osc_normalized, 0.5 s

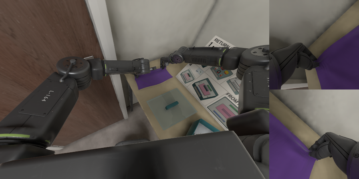R 630 -282 840, 1 0 -100, 96 28 1, 0, tips 12 29 105, 20 38 104, 6 39 106, -9 36 47, -18 35 43. L 568 -78 839, 1 1 -100, -96 -29 -1, 0, tips 11 -29 105, 15 -39 104, 5 -38 105, -9 -36 47, -18 -35 43. Base. Camera 125 -10 1354, 54 -7 -84, -12 -99 0

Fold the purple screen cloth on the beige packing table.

[0.008, 0.003, -0.005, 0.000, 0.000, 0.000, 1.00, 0.001, -0.037, 0.020, 0.009, 0.042, 0.019, 0.005, 0.041, 0.016, 0.000, 0.000, 0.000, 0.000, 0.000, 0.000, 0.008, 0.003, -0.006, 0.000, 0.000, 0.000, 0.99, 0.000, 0.047, 0.011, 0.007, -0.037, 0.012, 0.009, -0.042, 0.014, 0.000, 0.000, 0.000, -0.002, 0.000, 0.006, 0.000, 0.000, 0.000]
